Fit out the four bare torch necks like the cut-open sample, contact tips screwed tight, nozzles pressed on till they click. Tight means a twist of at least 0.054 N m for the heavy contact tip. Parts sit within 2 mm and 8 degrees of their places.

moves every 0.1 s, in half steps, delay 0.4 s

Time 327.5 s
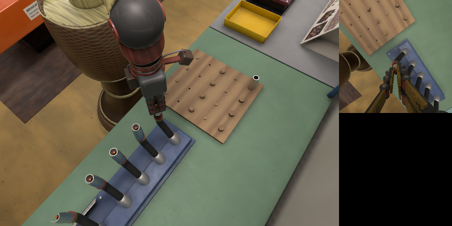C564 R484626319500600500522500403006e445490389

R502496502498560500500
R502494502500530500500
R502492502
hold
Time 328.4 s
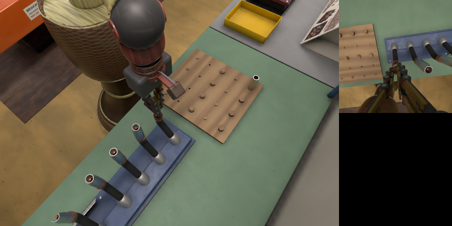C564 R485626318500600501431500427006e445490389

R500496502500498500500
hold
hold
R498496502500492500500
R500496504500454500500
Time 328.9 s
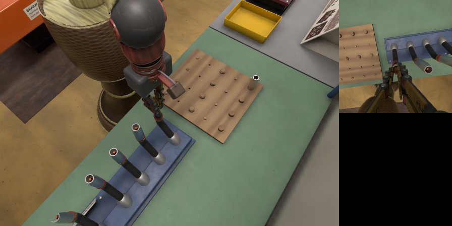C564 R485626318500600500431500427015e445490389

R500496504500410500500
R498496504500388500500
R498498502500386500500
R498498502500386498500
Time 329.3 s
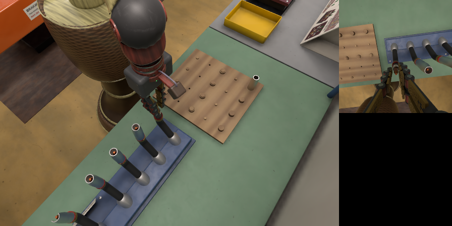C564 R485626318500600500433500426018e445490389

R498496502502384500500
R496496502500384500500
R498496502500386500500
R498496504500386500500
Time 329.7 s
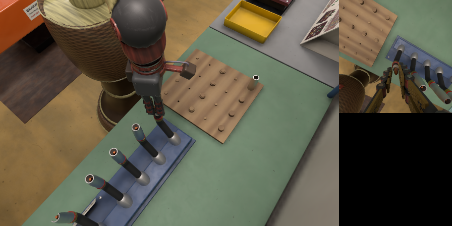C564 R485626319499600500500500400018e445490390

R498496502500386500500
R498498502500384500500
R498498502500384500500
R498496502500386500500
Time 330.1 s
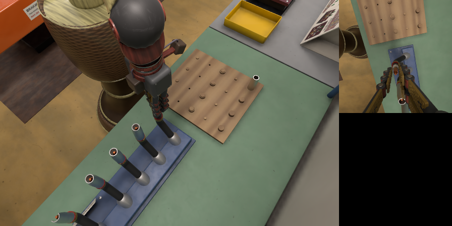C564 R485626319500600500581500441018e445490390

R498496500500386500500
R500496500500386500500
R500496500500384500500
R500496502500384500500
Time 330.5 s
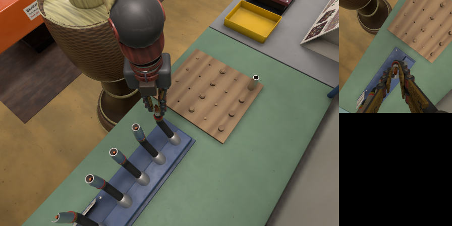C564 R484626319500600500599500512018e445490390

R498496502500386500500
R500498502500386500500
R500498502500384500500
R500496502500384500500
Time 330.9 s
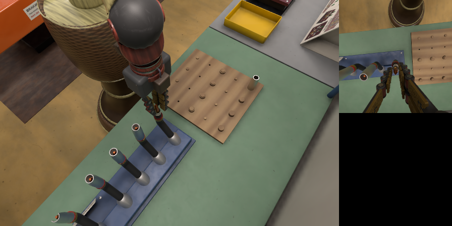C564 R484626318500600500558500582018e445490389

R500496502500386500500
R500496504500386500500
R500498504500390500500
R500496504500412500500
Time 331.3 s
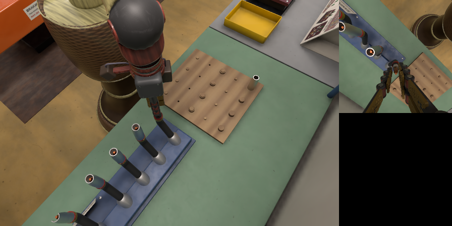C564 R485626318500600500467500594018e445490389

R500496502500440500482
R498496502500470500500
hold
hold
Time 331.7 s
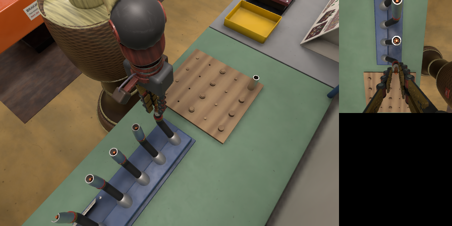C564 R485626318500600500413500549018e445490389

hold
hold
hold
R500496502
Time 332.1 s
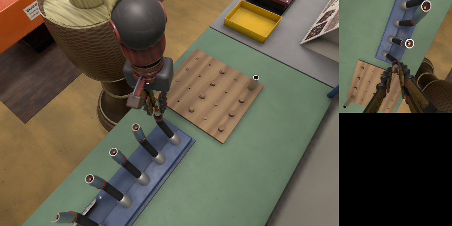C564 R485626318499600501403499523018e445490389

hold
hold
hold
hold
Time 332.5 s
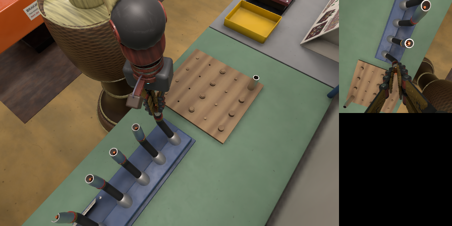C564 R485626318499600501403499523008e445490389

R500496502498546500500
R498496502498592500500
R498496502500612500500
R498496502500614500500
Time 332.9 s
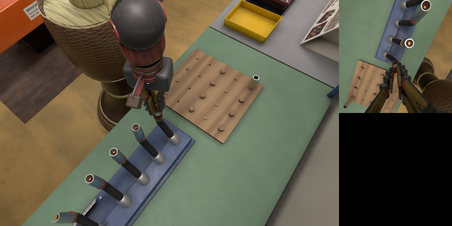C564 R485626318500600501403500523007e445490389

R498496502500616500500
R498496504500616500500
R498496504500616500500
R498496504500614500500
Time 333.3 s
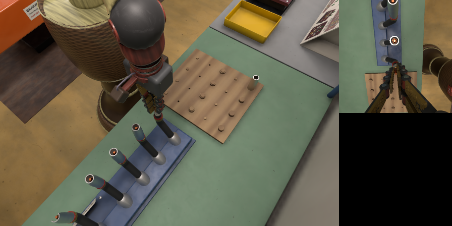C564 R485626318500600500428500569006e445490389

R498496504500614500500
R498496504500616500500
R499496506500616500500
R501496506500614500500
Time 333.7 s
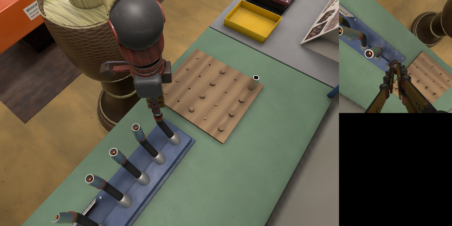C564 R484626318500600500504500600006e445490389

R501496506500614500500
R501496506500616500500
R501496506500616500500
R503496506500614500500
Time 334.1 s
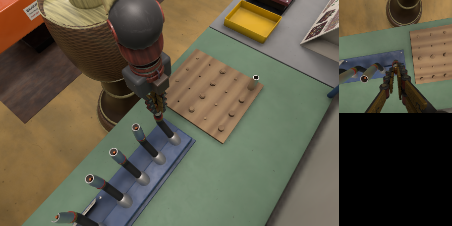C564 R484626318500600500584500555006e445490390

R503496506500614500500
R502496504500614500500
R502496504500616500500
R502496504500616500500
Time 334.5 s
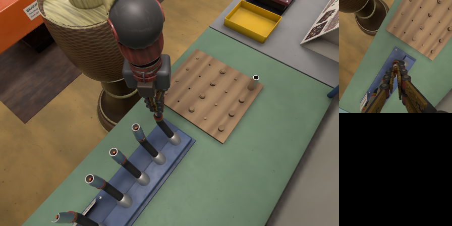C564 R484626318500600500599500484006e445490390

R502496504500614500500
R502496502500614500500
R502496502498616500500
R502496502498610500500
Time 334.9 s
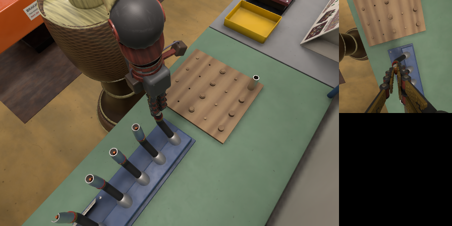C564 R484626318500600500554500416006e445490389

R502496502500588500500
R502496502500560500515
R502496502498530500511
hold
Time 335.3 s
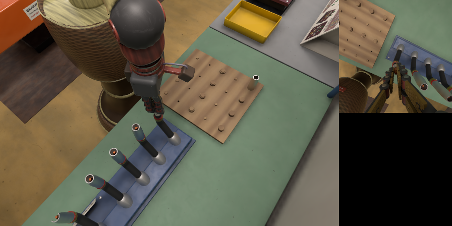C564 R485626319500600500463500407006e445490389

hold
R502496502500500500500
hold
hold
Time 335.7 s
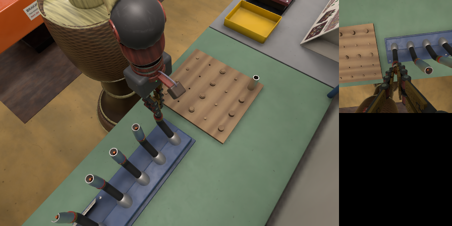C564 R485626318500600500432500427006e445490389

hold
R496496504500492500500
R498496504500452500500
R498496502500410500500
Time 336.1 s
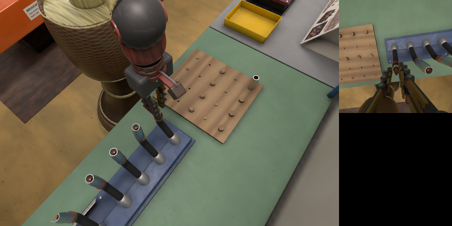C564 R485626318500600500431500427018e445490389

R498496502500390500500
R498498502500386500500
R498498504500384500500
R498496504500384500500
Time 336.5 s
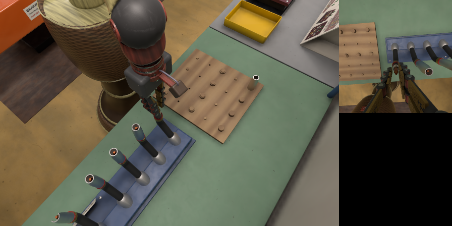C564 R485626319500600500442500418018e445490389

R498496502500386500500
R498496502502386500500
R498496502502384500500
R498496502500384500500
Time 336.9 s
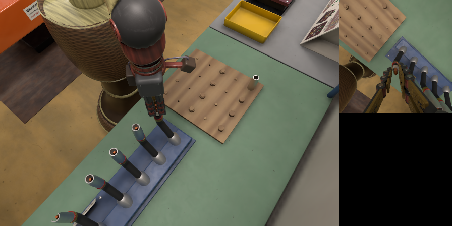C564 R485626319500600500531500405018e445490390

R498496502500386500500
R498496502500386500500
R498496500500386500500
R498498502500384500500
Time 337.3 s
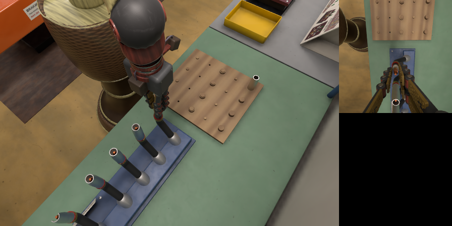C564 R485626319500600500587500451018e445490389

R498498502500384500500
R500498502500386500500
R500496500500386500500
R500496500500384500500
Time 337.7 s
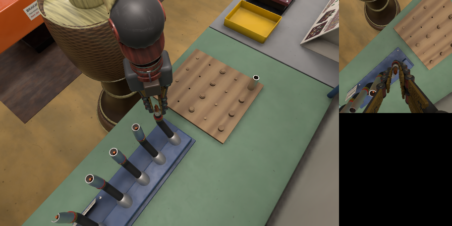C564 R484626318500600500591500542018e445490389

R500496502500384500500
R500496502500386500500
R500496502500386500500
R500496502500386500500
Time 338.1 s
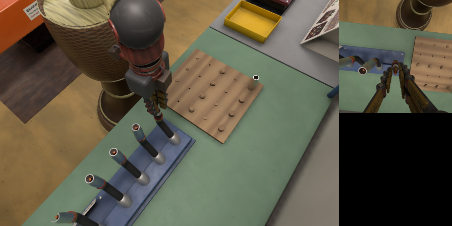C564 R484626318500600500529500596018e445490389

R500498504500384500500
R500498504500390500500
R500498504500412500500
R500496502500440500482
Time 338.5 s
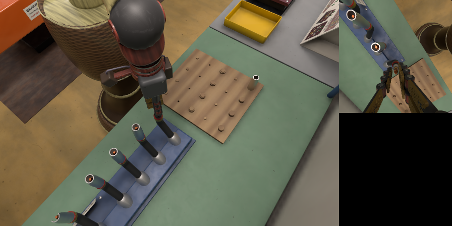C564 R485626318500600500457500590018e445490389

R498496502500470500500
hold
hold
hold
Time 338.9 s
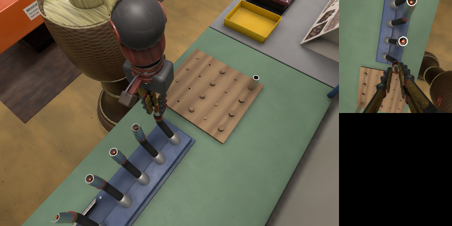C564 R485626318500600500407500535018e445490389

hold
R500496502
hold
hold
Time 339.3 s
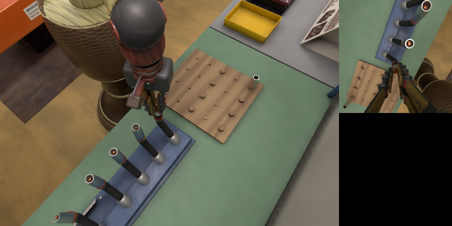C564 R485626318500600500403500523008e445490389

hold
hold
hold
R500496502500546500500
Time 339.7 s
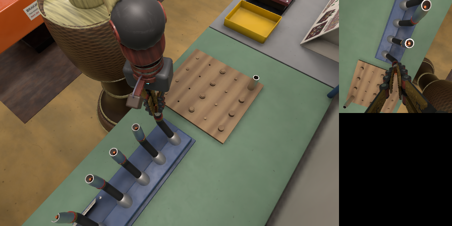C564 R485626318500600500403500523007e445490389

R498496502500592500500
R498496502500614500500
R498496502498614500500
R498496502498614500500
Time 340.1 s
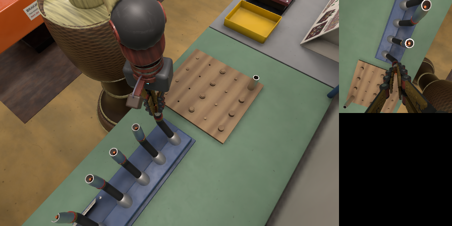C564 R485626318500600500403500523007e445490389

R498496502500616500500
R498496504500616500500
R498496504500614500500
R498496504500614500500
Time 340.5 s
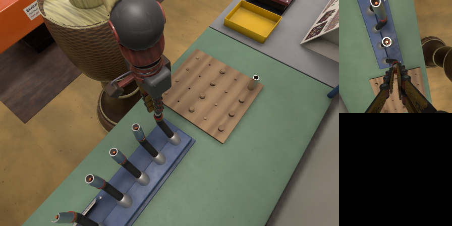C564 R485626318500600500444500583006e445490389

R498496504500616500500
R499496506500616500500
R501496506500614500500
R501496506500614500500
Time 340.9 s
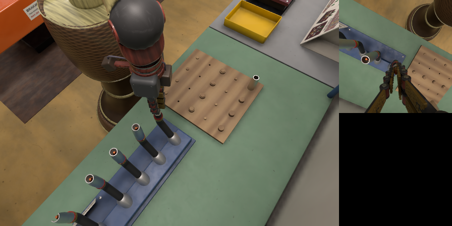C564 R484626318500600500535500594006e445490389

R501496506500616500500
R501496506500616500500
R503496506500614500500
R503496506500614500500
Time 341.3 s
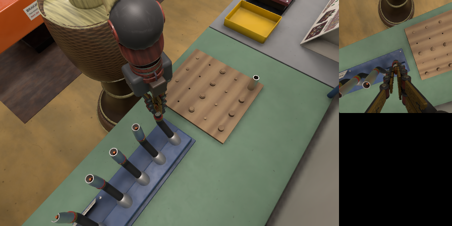C564 R484626318500600500593500537006e445490389

R502496504500616500500
R502496504500616500500
R502496504498614500500
R502496504498614500500
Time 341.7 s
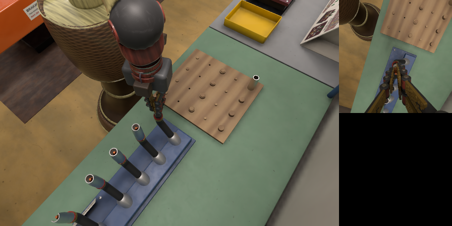C564 R484626318500600500589500455006e445490389

R502496502500616500500
R502496502500616500500
R502496502498610500500
R502496502498586500500
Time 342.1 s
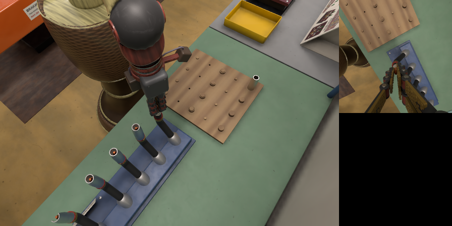C564 R484626319500600500535500406006e445490389

R502496502500560500514
R502496502500532500511
hold
hold
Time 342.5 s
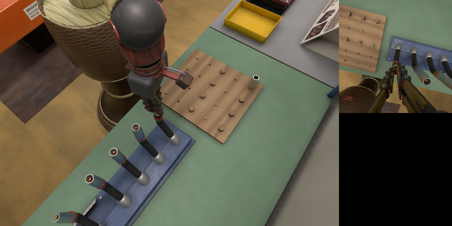C564 R485626318500600500455500411006e445490389

hold
hold
hold
hold
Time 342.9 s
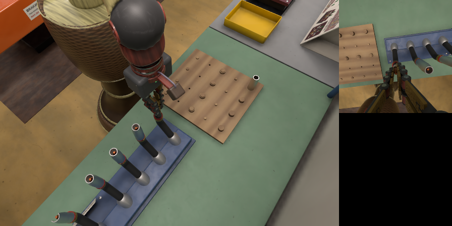C564 R485626318500600500431500427007e445490389

R498496504500492500500
R498496504500452500500
R498496502500410500500
R498496502500390500500
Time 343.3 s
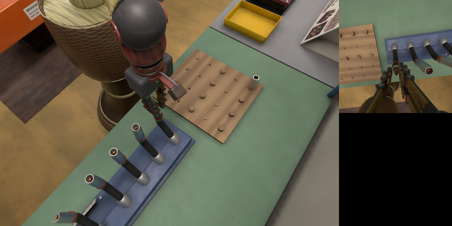C564 R485626318500600500432500427018e445490389

R498496504500386500500
R498496504500384498500
R498496504500384498500
R496496502500386500500
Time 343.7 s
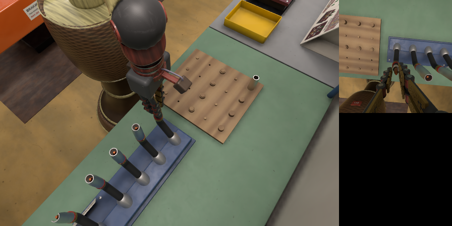C564 R485626318500600500459500409018e445490389

R498498502500386500500
R498498502500386500500
R498496502500386500500
R498496502500384500500
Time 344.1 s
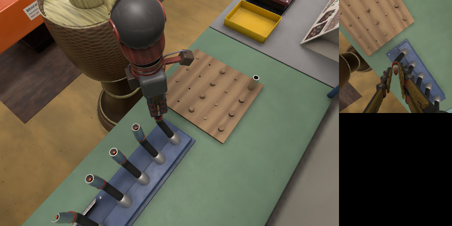C564 R485626319500600500541500409018e445490389

R498496500500384500500
R498496500500386500500
R498496500500386500500
R500498502500384500500
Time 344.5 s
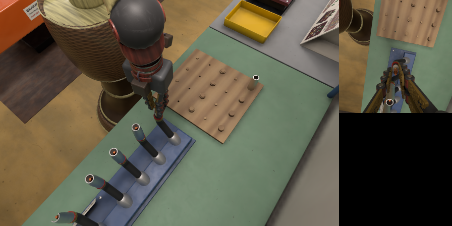C564 R484626319500600500595500470018e445490389

R500498502500384500500
R500496502500386500500
R498496502500386500500
R500496502500386500500
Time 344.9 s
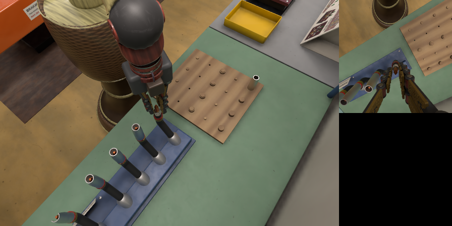C564 R484626318500600500586500551018e445490389

R500496502500384500500
R500496502500384500500
R500498502500386500500
R500498504500386500500
